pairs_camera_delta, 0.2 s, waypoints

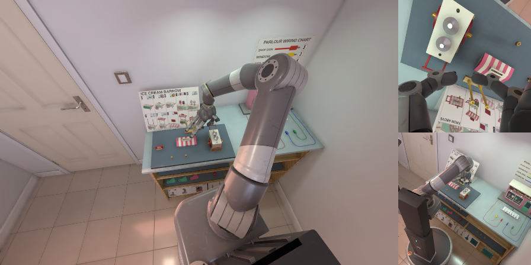R 41 -37 960, -5 65 76, -83 40 -39, 24, tips 0 -25 157, 30 124 157, 0 22 160, -30 123 158. Base. Head -21 52. Camera 881, 0 -62 -78

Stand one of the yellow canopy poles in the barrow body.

position x=-40 y=-29 z=+16 rotation rx=-0.5 ry=-6.3 rz=-7.1 grip=+1 thumb thumb_x=+0 thumb_y=-1 thumb_z=+0 index index_x=+0 index_y=+0 index_z=+0 middle middle_x=+0 middle_y=+0 middle_z=+0 ring ring_x=+0 ring_y=+0 ring_z=+0 | base forward=+0 left=+0 turn_left=+0.0 | head pan=+0.1 tilt=+0.0
